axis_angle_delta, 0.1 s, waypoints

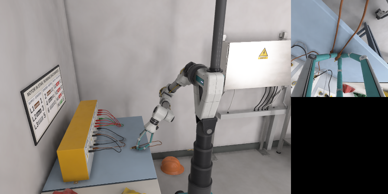R 419 -99 866, 54 12 -84, -20 98 1, 9, tips 0 -15 199, 7 5 198, -7 5 197. Base. Camera 477 1030 1675, -10 -93 -36, -99 11 -3

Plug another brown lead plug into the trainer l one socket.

position: 2.6 1.6 4.8; rotation: -0.35 0.92 -0.17 0.2; gripper: 0.0; thumb: 0.0 1.5 -0.5; index: -0.5 -1.1 -0.4; middle: 0.7 -1.0 -0.4
base: 0.0 0.0 0.0
